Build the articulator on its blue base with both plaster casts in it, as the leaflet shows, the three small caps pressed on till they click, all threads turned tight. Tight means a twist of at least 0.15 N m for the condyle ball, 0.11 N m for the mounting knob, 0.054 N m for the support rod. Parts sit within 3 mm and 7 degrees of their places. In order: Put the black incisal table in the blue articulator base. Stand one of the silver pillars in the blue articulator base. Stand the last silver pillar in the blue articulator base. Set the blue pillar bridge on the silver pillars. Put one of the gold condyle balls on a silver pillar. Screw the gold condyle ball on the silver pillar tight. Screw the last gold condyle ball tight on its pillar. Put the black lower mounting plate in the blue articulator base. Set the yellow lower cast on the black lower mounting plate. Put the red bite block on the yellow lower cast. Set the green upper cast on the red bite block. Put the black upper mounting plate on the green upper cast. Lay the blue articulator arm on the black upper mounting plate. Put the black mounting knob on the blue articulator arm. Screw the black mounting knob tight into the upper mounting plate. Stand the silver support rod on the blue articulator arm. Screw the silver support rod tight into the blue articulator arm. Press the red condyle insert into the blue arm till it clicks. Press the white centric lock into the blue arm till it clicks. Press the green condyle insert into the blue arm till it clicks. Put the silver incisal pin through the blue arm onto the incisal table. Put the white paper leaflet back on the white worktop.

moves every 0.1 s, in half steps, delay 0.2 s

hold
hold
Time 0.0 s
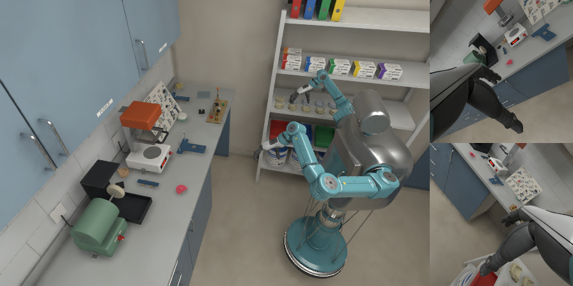C543 R648755625500600500400500502096t515488623i524605624m506606625e719755606 L566739477500600500600500498096t515512623i521394624m504394625e610711409

Ri501500500
Ri502500500m501500500
Rm502500500
Rm502500500
hold
Ri501500500
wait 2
L501502502
L498506507502504499500
L495512516508508500500
L492520528512512498500e493536504
L490528536516518499500e492552502
L486536544523522499500e494562500
L486538548527522500500e496572501
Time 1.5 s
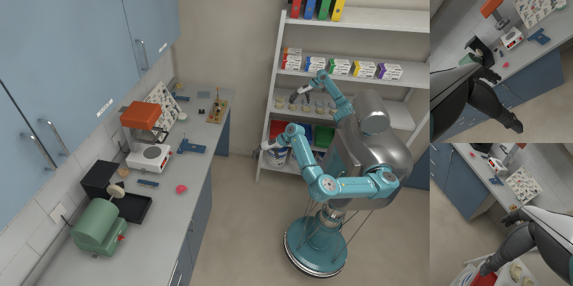C543 R648755625500600500400500502096t515488623i524605624m506606625e719755606 L565742482501600507600500490096t515512623i521394624m504394625e608718409

L484542549530522503500e499586504
L479544548533522506500e506596505
L476546543536520508500e513600502
L473548534538514509500e521602500
L471550521538510514500e531606499
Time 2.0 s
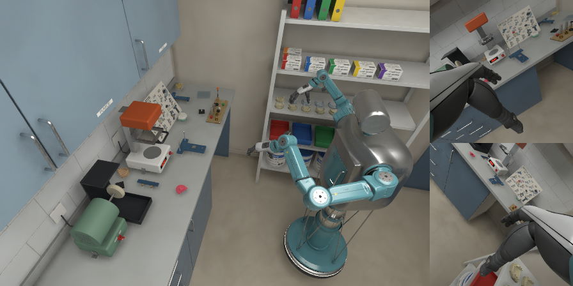C543 R648755625500600500400500502096t515488623i524605624m506606625e719755606 L560753496502594533595508471096t515512623i521394624m504394625e609741410

L469554509536504516500e540606500
L467558495533498517500e549602502
L467562481528494516500e555596502
L470566470524490518500e561588500
L474570462518486517500e563578500
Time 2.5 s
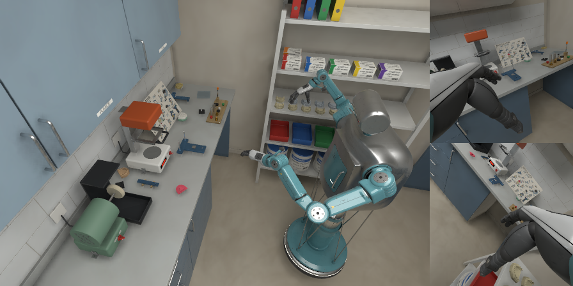C543 R648755625500600500400500502096t515488623i524605624m506606625e719755606 L551767500492579561591531472096t515512623i521394624m504394625e620768411

L480570456514484517500e563568500
L486566454509484514500e559558501
L491560457504486513500e552548501
L495552462504488511500e546536500
L498542467502488508500e538526501
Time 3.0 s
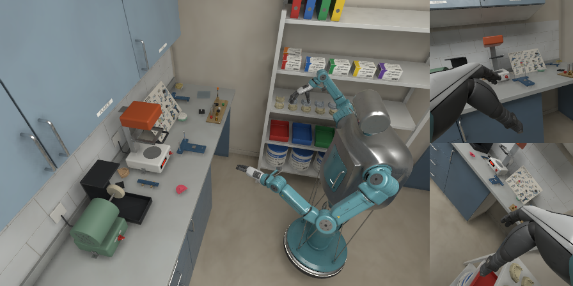C543 R648755625500600500400500502096t515488623i524605624m506606625e719755606 L545784489473568568587547488096t515512623i521394624m504394625e636785411

L499530477499492504500e526518502
L500516487499496503500
hold
hold
L500500500
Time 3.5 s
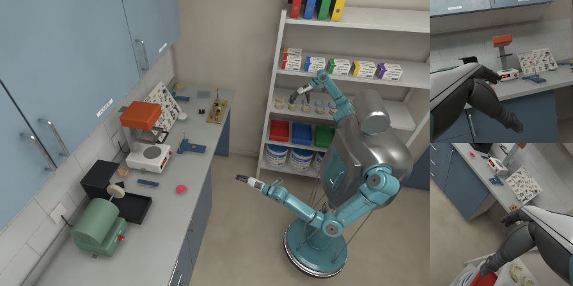C543 R648755625500600500400500502096t515488623i524605624m506606625e719755606 L545793482464566566585552495096t515512623i521394624m504394625e642790411

hold
L500498500
L502486499502500506500
L505460494505498522500
L510426484508492539500
L517390467511486555500e545526511
L533362444511480570500e556530512
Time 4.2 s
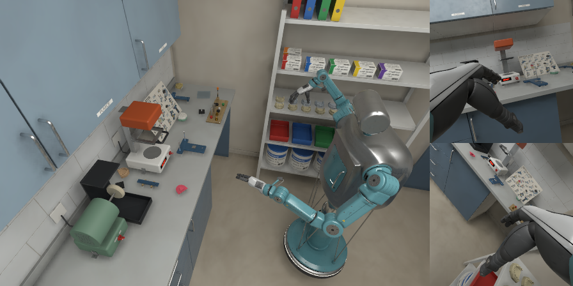C543 R648755625500600500400500502096t515488623i524605624m506606625e719755606 L545786481456560567579561497096t515512623i521394624m504394625e645792411

L554344416509470583500
L578336392507460590500
L604338376503452591500
L626352373497446587500
L638374384493444580500
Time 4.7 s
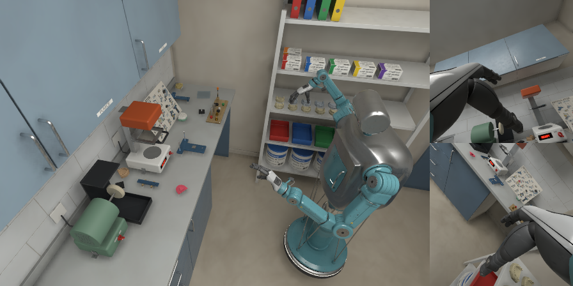C543 R648755625500600500400500502096t515488623i524605624m506606625e719755606 L558745460414508551518597514096t515512623i521394624m504394625e663799414

L638400405490448570500
L623424431489456558500
L593448457492466542500
L556472477495480525500
L522490491
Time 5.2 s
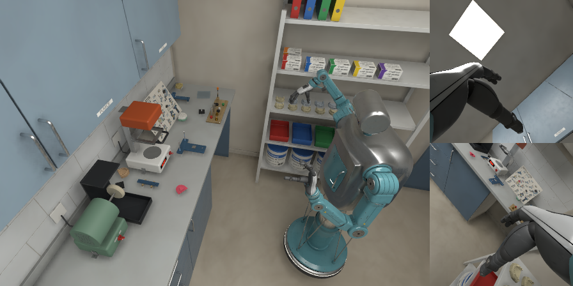C543 R648755625500600500400500502096t515488623i524605624m506606625e719755606 L593715434412454513453588497096t515512623i521394624m504394625e679802416

hold
L498500501501500502500
hold
Rt500502501i500494501m500497500
R500504500t500508501i500489501m500492500
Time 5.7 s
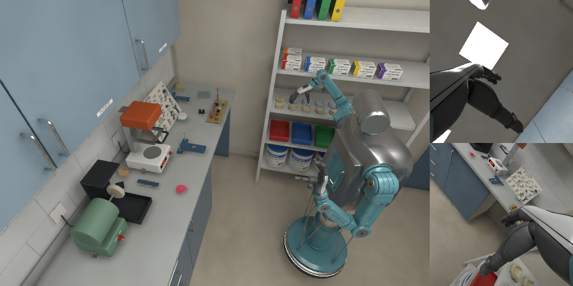C543 R648755625500600500400500502096t515488623i524605624m506606625e719755606 L598712432415447508447584493096t515512623i521394624m504394625e680802416

R500506500t500512501i500486500m500488500
R500506500t500513501i500488500m500488500
R500502500i500488500m500488500
Ri500487500m500488500
Rt500503498i500490500m500488500
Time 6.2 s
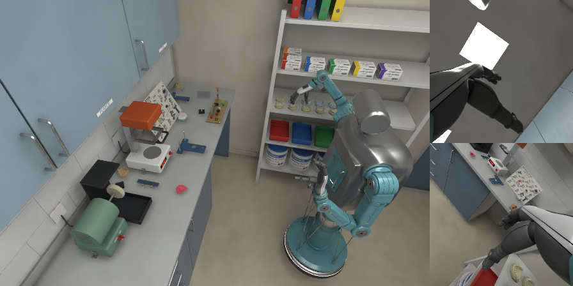C543 R648756625500600500400500502073t515502627i524588625m506592625e720755605 L598712432415447508447584493096t515512623i521394624m504394625e680802416

Rt500508499i500495500m500489500
Rt500510500i500498500m500495500
Rt500506500m500499500
Rt500506500i500495500m500496499
Rt500501500i500499500m500498500
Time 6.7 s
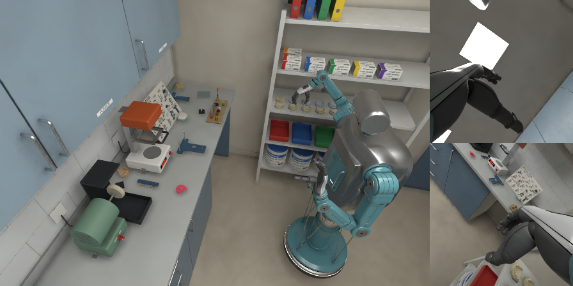C543 R648756625500600500400500502050t515512625i524577625m506577625e720755605 L598712432415447508447584493096t515512623i521394624m504394625e680802416

Rt500502500 B501500500
Rt500512498i499496499m500495499 B505498500
Rt500503500i500501500m500501500 B511496500
B518494500
R496502501499500498500 L496500501 B525492500
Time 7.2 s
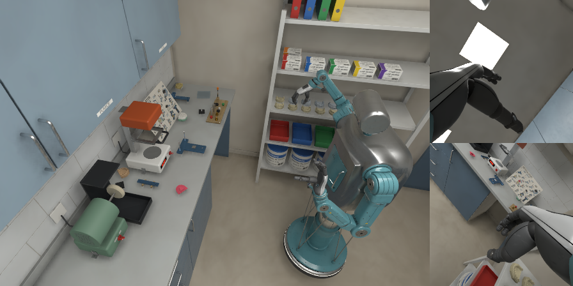C543 R647755625500600500400500502037t515521624i523573625m506573625e717755606 L597712432415447508447584493096t515512623i521394624m504394625e678802417

Rm500501500 B532490500
B538488500
B543486500
B548484500
B552482500
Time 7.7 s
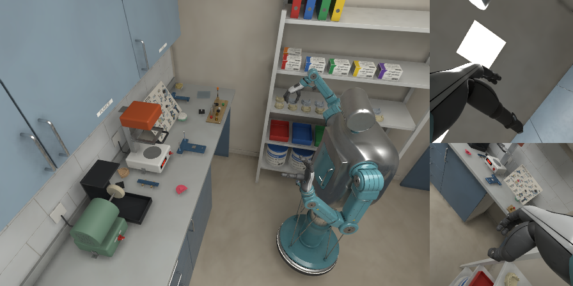C543 R629756631500600500400500502043t515518625i524576625m506576625e699755613 L580712438415447508447584493096t515512623i521394624m504394625e659802423

B556481500
B560480500
B562480500
B564479500
B565479500
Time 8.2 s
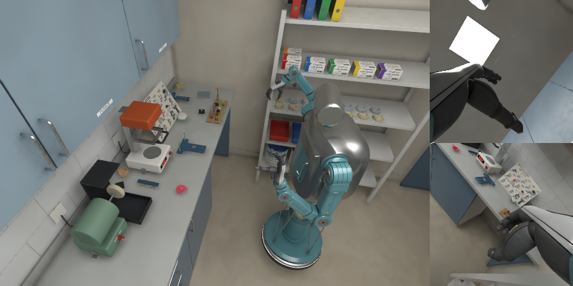C543 R598756642500600500400500502043t515518625i524576625m506576625e666755624 L549712450415447508447584493096t515512623i521394624m504394625e627802435

B566478499
B565478499
B564479500
B563480500
B560480500
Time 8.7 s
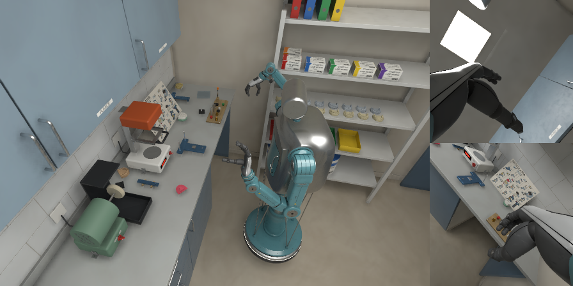C543 R562756656500600500400500503043t515518625i524576625m506576625e630755638 L512712463415447509447584493096t515512623i521394624m504394625e590802448

B557481500
B553483500
B549484500
B544485500
B538487500
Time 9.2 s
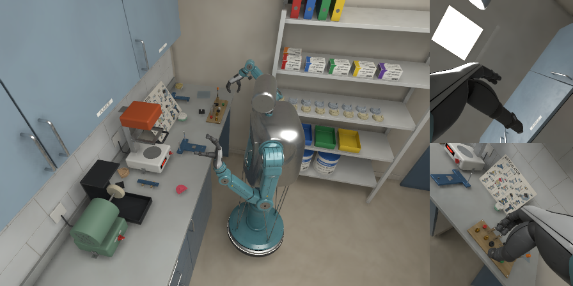C543 R530756667500600500400500503043t515518625i524576625m506576625e599755649 L480712474415447509447584493096t515512623i521394624m504394625e559802459

B532490500
B526492500
B520493500
B513495500
B506498500
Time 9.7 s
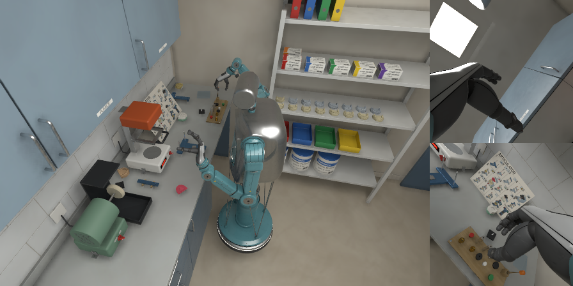C543 R511756673501600500400501503043t515518625i524576625m506576625e582755655 L461712481415447508447584493096t515512623i521394624m504394625e542802465

hold
hold
hold
hold
hold
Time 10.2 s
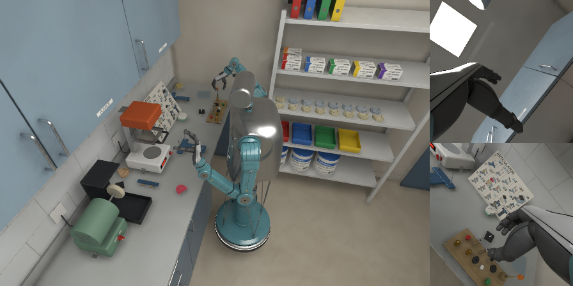C543 R509756674500600500400500503043t515518625i524576625m506576625e581755655 L459712482415447508447584493096t515512623i521394624m504394625e541802466

hold
R498500526500506500500
R492500557500514500500
R489500579500518500500
R487500592500522500500
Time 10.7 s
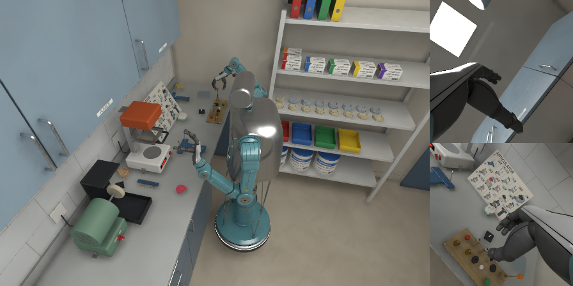C543 R508756678500600500400500506043t515518625i524576625m506576625e579754656 L459712482415447508447584493096t515512623i521394624m504394625e541802466

R486500598502524499500
R487502600502524499500
R488512598503524501500
R488528590503524501500e483478514
R492558561502526499500
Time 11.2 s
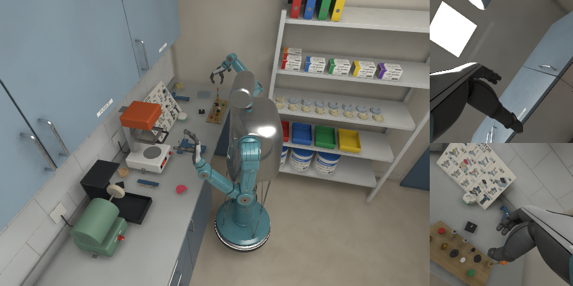C543 R504756703501600499403501526043t515518625i524576625m506576625e571747662 L459712482415447509447584493096t515512623i521394624m504394625e541802466

R497586532502526499500
R500598513503524501500
R499602503503524501500
R499602498503524501500
R499600498501524502500
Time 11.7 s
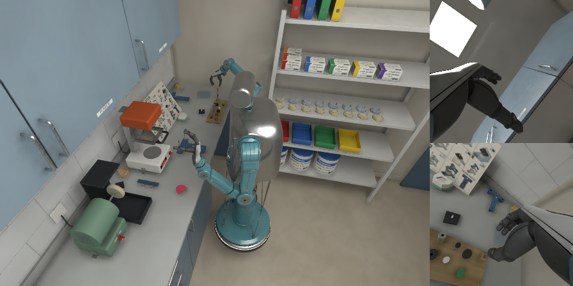C543 R503776715501600499412501547043t515518625i524576625m506576625e574752659 L459712482415447508447584493096t515512623i521394624m504394625e541802466

R500596500501524502500
R502588499500520500500e507524483
R500568500500514500500
R500548500
R500526500
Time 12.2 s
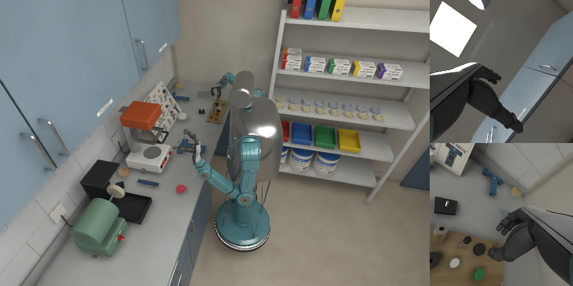C543 R503801715500600499423501564043t515518625i524576625m506576625e577760654 L459712482415447508447584493096t515512623i521394624m504394625e541802466

hold
R500500500502502499500
hold
R500500500500500500500
hold
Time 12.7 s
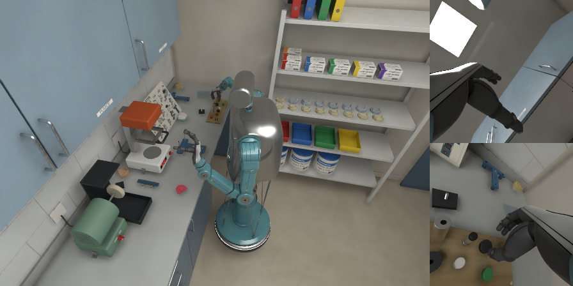C543 R502806715500600500425500566043t515518625i524576625m506576625e577761654 L459712482415447508447584493096t515512623i521394624m504394625e541802466

hold
R500476500
R500448500
R500422500
R500406500
